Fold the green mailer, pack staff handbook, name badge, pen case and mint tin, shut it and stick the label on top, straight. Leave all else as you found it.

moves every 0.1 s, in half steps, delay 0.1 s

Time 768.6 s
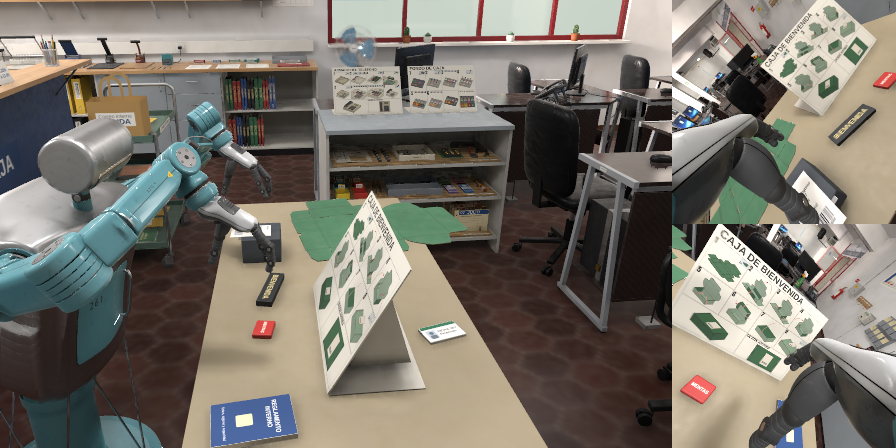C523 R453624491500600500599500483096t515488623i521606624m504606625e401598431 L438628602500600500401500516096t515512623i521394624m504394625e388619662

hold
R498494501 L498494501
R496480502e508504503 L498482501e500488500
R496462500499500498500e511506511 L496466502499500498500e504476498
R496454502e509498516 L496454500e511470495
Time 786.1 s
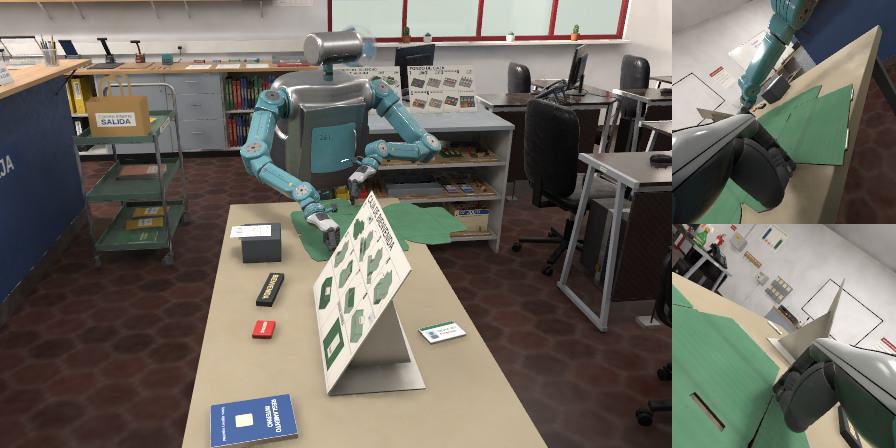C523 R499678606518590460537456418000t521544581i517549625m506544575e432631697 L515678717486596476547528584000t521456581i517453624m506456575e590649793

R494500557505492502500i500498499 L504502557500514500500
R491500560505490502500 L504502561502514499500i499497501
R491502560505490502500 L504502561502516499500i499496501
R489502561505490502500 L510506559500516500500i499497501
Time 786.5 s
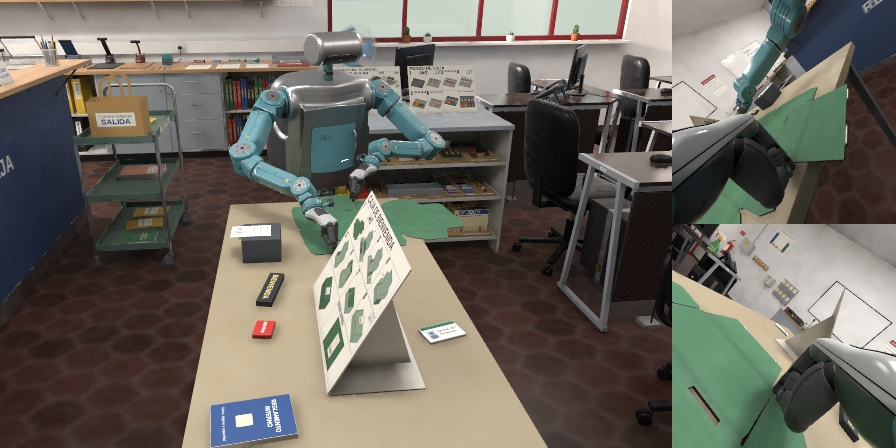C523 R497678617519591464542459419000t521544580i517546624m506544575e421632699 L516678727484596477555528579000t521456581i517452625m506456575e595648800

R484500561505490502500 L515508557500514500500i500499500
R479502559505490502500 L518508553502514499500
R477502558505492502500e452482514 L518504549502514499500
R477502558506492504500i499502501 L520502548500514500500
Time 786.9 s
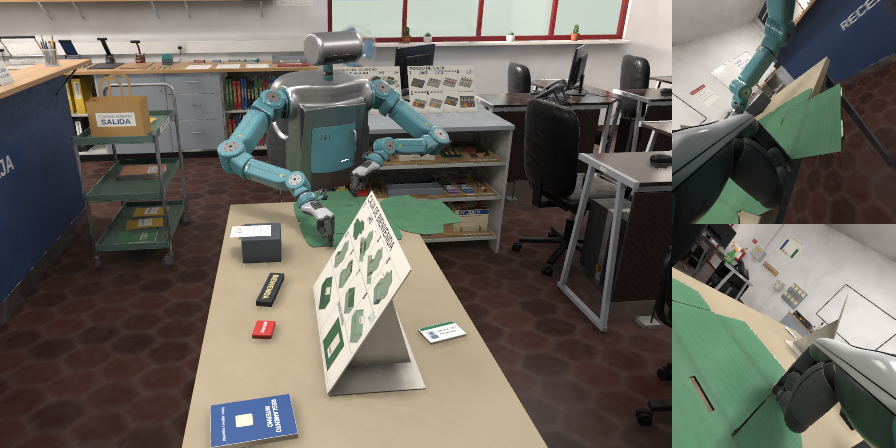C523 R494678630520593468548462421000t521544580i517546624m506544575e411631702 L518679739482596479563528573000t521456581i517451625m506456575e601644809

R475500558506492504500 L523500545500514500500i499495502
R468502553505490502500 L529500533503514501500
R462502544503490503500 L535500522503512501500i499497501
R465502536503490503500 L533500512500504500500i500499500
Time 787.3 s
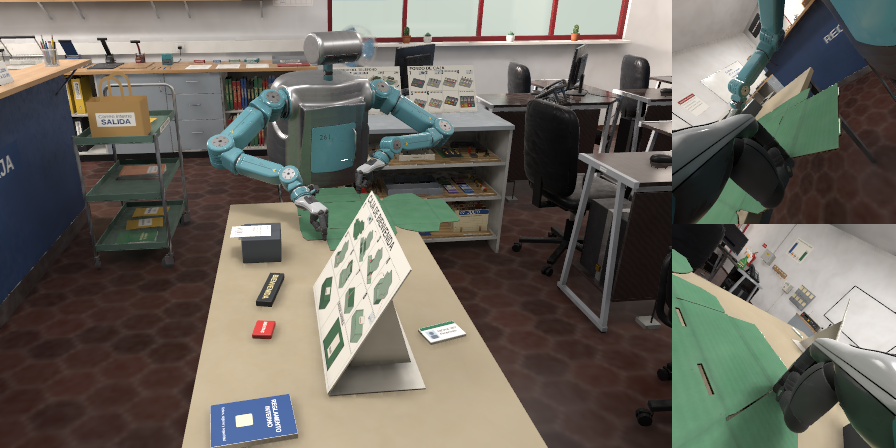C523 R488678642519594472554466423000t521544580i517549625m506544575e401627706 L523680748480596481570527566000t521456581i517449626m506456575e608637817

R473500529503490501500i500498499 L526500506500496500500i500502500
R485502515 L514500503
hold
R500502500 Li500503499
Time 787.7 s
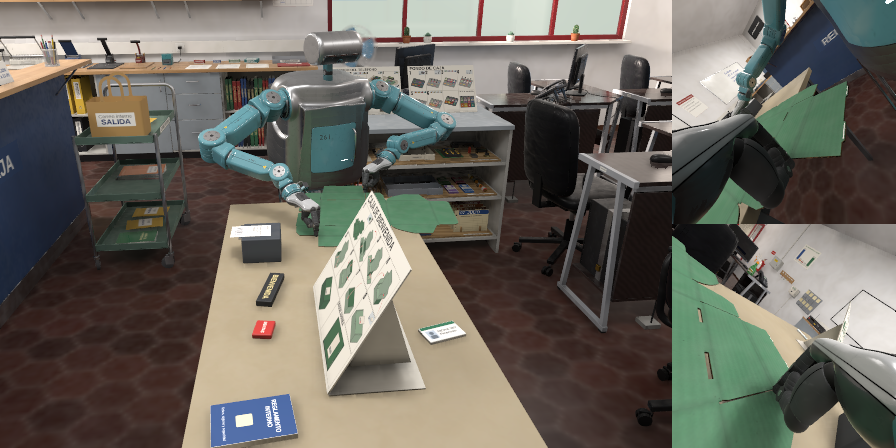C523 R482678648520595474559467426000t521544580i517547624m506544575e394623709 L529679750480596481570528566000t521456581i517450625m506456575e610633821

hold
Li500501500
R495502504500498500500 L506500498500498500500i500499500
R483502511500492500500i499502501 L516500497500494500500
R470502521500488500500 L530500494500488500500i500500501
